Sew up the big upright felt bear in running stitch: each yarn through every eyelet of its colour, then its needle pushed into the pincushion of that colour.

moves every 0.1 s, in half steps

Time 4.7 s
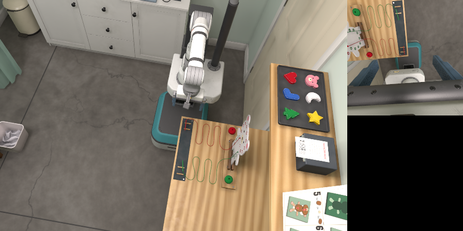C564 R536783399500600500401500515110e548744489

hold
B496500495
B485500481
R499498504 B472501462
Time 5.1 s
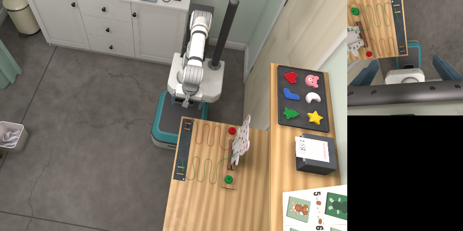C564 R535783402500600501402500517110e549744491

B462501447
R498498503 B461500442
B467500441
B479500451
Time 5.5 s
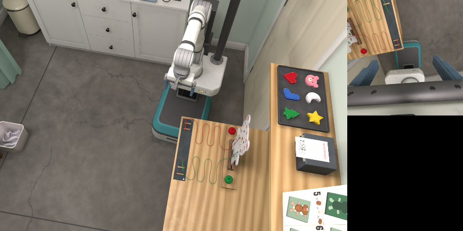C564 R525782420500600500404500528110e549744506

B492500466
R501502496 B499501473
B501502469
B500502459
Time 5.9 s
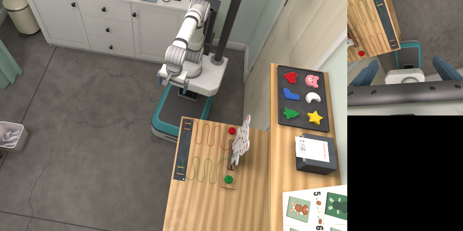C564 R518783423500600500406500533110e547744509

B500501447
B499501434
B500501421
R499500502 B500500409
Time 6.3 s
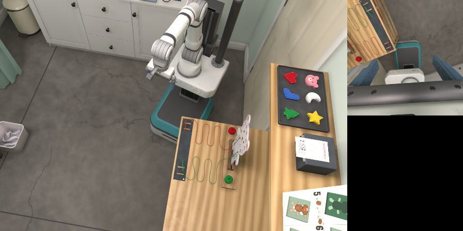C564 R503783429500600500411500546110e543744510

B500499401
R497500501 B499499394
B500497390
R499500502500502500500 B501496387
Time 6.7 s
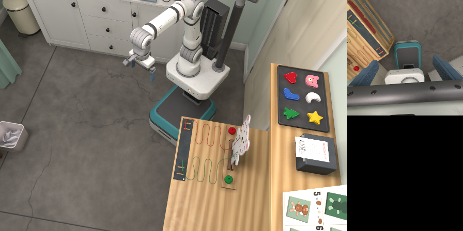C564 R481782443500600500423500563110e538744514

B500496383
B500495384
B501492392
B501491403
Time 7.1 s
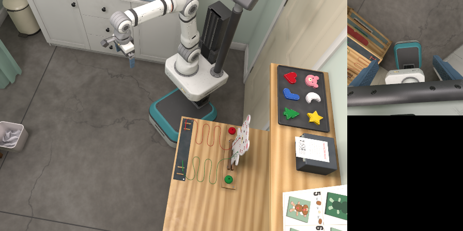C564 R459783464500600500441500580110e532744519

B499493411
B501489423
R494502501 B501488437
B499489449
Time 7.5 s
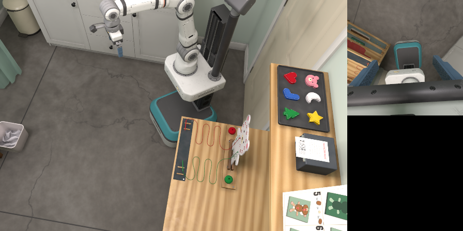C564 R448783480501600500455500589110e529744523

B499488463
R501500498500498500500 B499487478
B501487487
R503498495 B505486491
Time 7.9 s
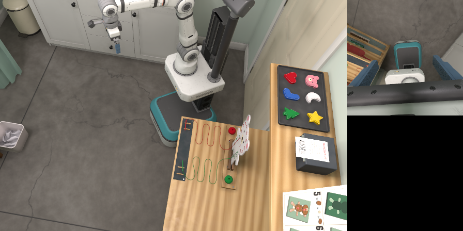C564 R446783485500600500459500591110e527744524

B511486497
R496502499 B517487504
B522487511
B527488514
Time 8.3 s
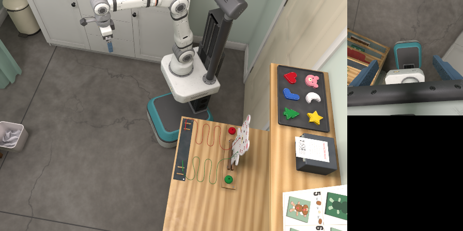C564 R436783485500600500462500592110e520744522

B531488515
B535489515
B539489515
B543490514
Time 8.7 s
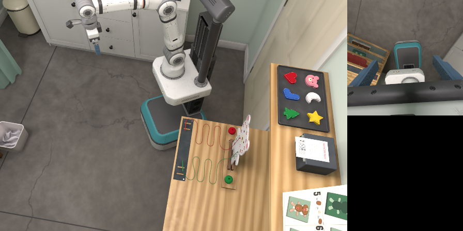C564 R421783480500600500462500593110e506744517

B547491514
B549491514
B551492514
R502500501 B553492514
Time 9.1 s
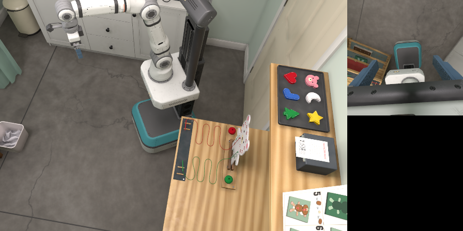C564 R400783473500600500463500593110e487744509

B554493514
B555493513
B555494513
B554494513
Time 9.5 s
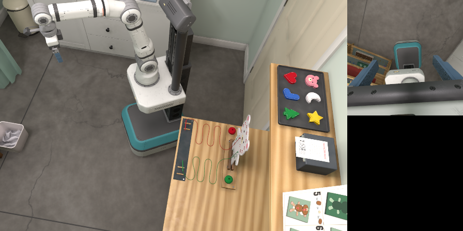C564 R378783466500600500464500593110e465744501

B552495514
B551495514
B549495514
B546496514
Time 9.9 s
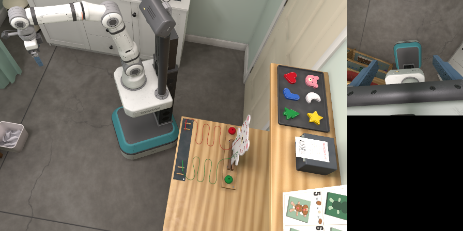C564 R357783460500600500465500594110e445744494

B543496514
B540496514
B535497514
B530497515
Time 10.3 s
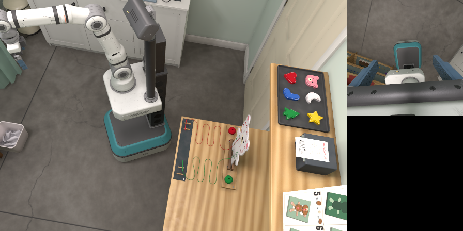C564 R342783455501600500466500594110e428744488

B526497515
B521497514
B516497514
B510497514
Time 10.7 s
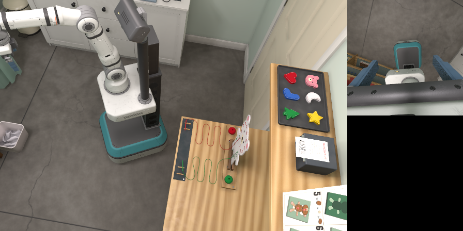C564 R334783452500600500466500594110e419744485

B505497514
hold
hold
hold
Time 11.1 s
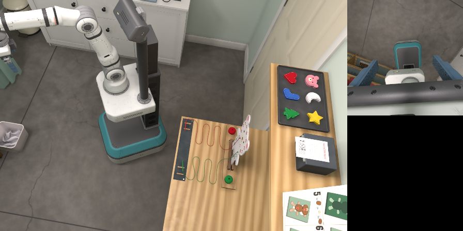C564 R334783450500600500464500593110e418744484

hold
hold
hold
hold
hold
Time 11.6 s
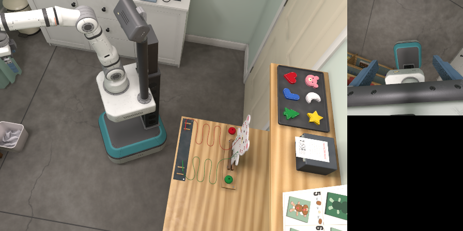C564 R334783450500600500464500593110e418744484

B500500500
B501500503
B502500508
B504500515
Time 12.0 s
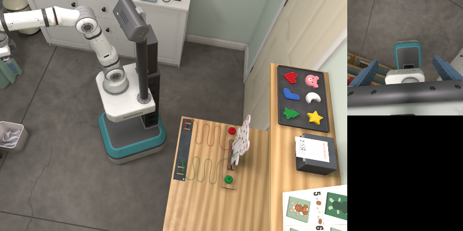C564 R333783449500600500464500593110e418744484

B506500523
R501500498 B508501532
B509501541
B511501549
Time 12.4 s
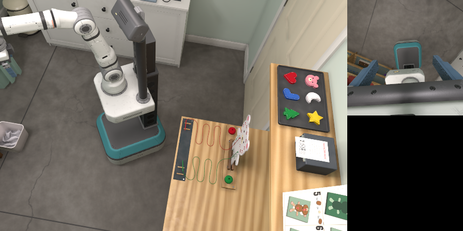C564 R333783442500600500459500591110e415744481

B513502556
R501500498 B515503564
B516503570
B517504576
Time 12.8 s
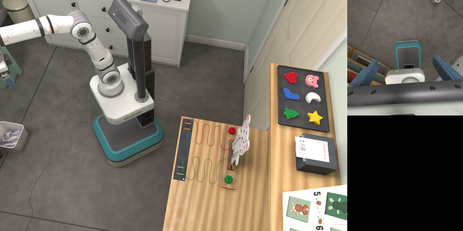C564 R335783426500600500448500585110e412744475

B519505580
B521506586
B522507589
R499500497 B523507592
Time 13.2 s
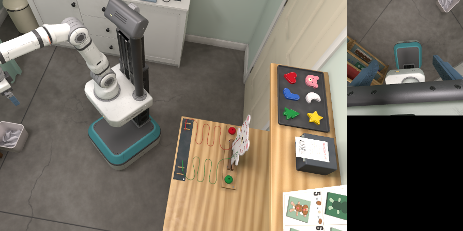C564 R343783401500600500432500573110e409744466

B524509590
B526511588
B525510587
B526512587
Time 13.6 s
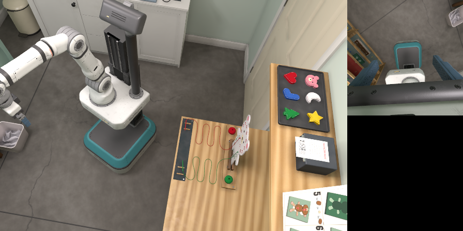C564 R359782375500600500416500555110e407744453

B527515587
B527514588
B526514592
B530519589
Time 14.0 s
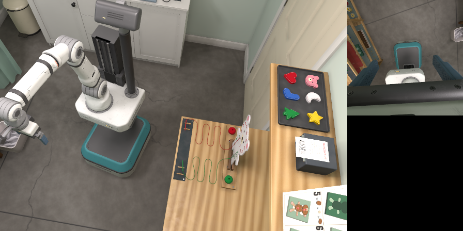C564 R381782351500600499405501532110e408744439

B529519592
B524515590
B527521584
B528525581
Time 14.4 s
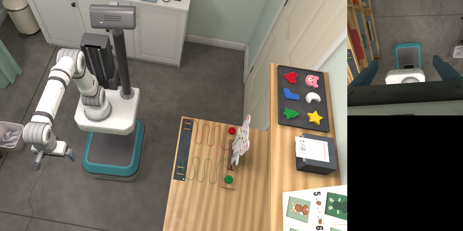C564 R412783331500600500400500506110e414744424

B525521586
B525524589
B528530583
B526528587
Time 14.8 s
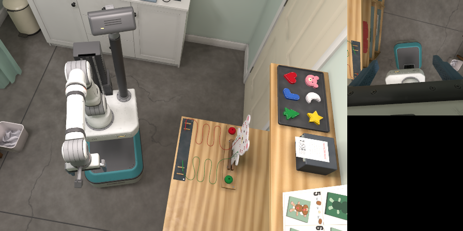C564 R443784321499600501402500481110e421744412

B527528590
B531534581
B531534580
B528529578
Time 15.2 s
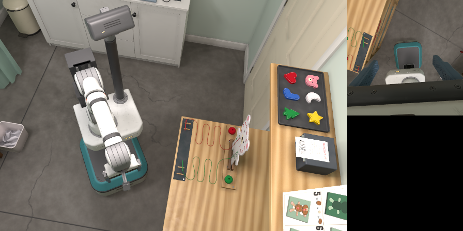C564 R475783321499600501410500456110e431744403

B530533573
B530536567
B525533566
B524534564
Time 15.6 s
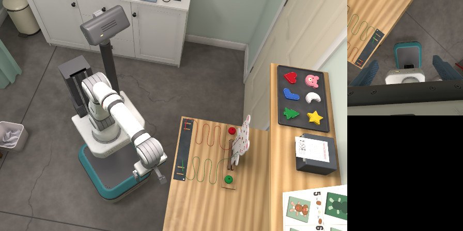C564 R499782324500600500421500439110e442744395

B524538555
B521537556
B518537554
B519540544
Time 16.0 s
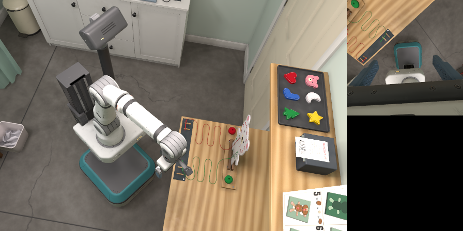C564 R520782330500600500431500427110e452744391

B516540540
B512539537
R488496499 B512541529
B510543522
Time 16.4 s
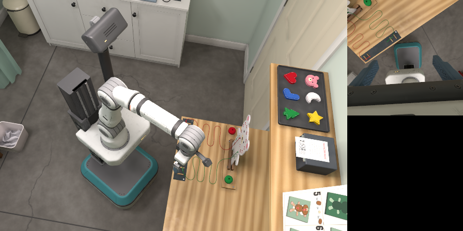C564 R534783337500600500440500420110e460744389

B507542516
B505543510
R497498501 B503544502
B500544496
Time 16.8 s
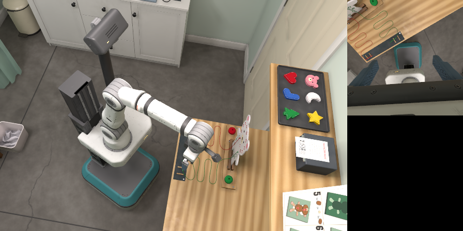C564 R540783339500600500444500417110e463744389

hold
hold
hold
hold
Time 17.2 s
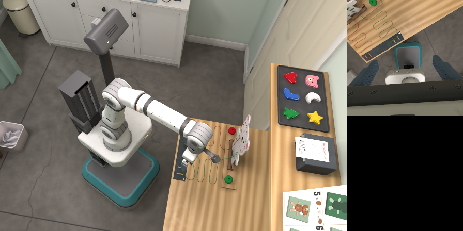C564 R539783339500600500443500418110e463744388

hold
hold
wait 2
B500500503
B500500514
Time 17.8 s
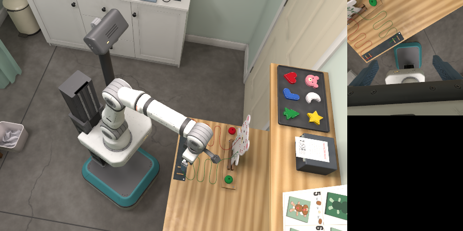C564 R539783338500600500443500418110e464744388

B499500532
R501500503 B497500553
B498501570
B498502583
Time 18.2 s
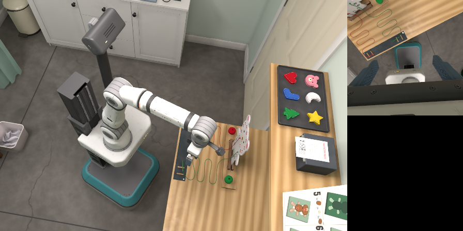C564 R545783347500600500450500413110e465744390

R502500501 B499502595
R499498502 B500503602
B500504602
B499504598
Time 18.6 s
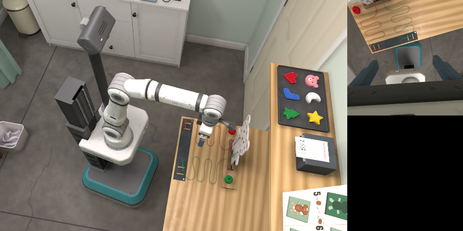C564 R555783370500600500469500405110e468744396

B499505591
B500508576
R507504504 B498507558
B497507541
